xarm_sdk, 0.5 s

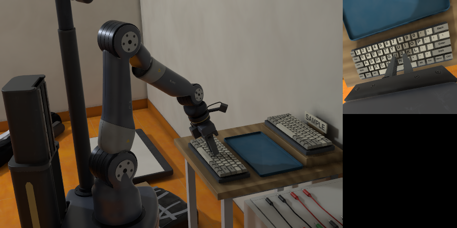R 364 232 48, 32 11 -94, 33 -94 1, 18. Camera 300 -1347 816, -4 93 -37, 100 2 -6
arm.set_servo_cartesian([363.9, 232.4, 48.2, 179.6, -19.6, 19.7])
arm.set_gripper_position(142)

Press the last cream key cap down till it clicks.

arm.set_servo_cartesian([363.2, 232.5, 54.6, 179.6, -19.6, 19.7])
arm.set_gripper_position(49)
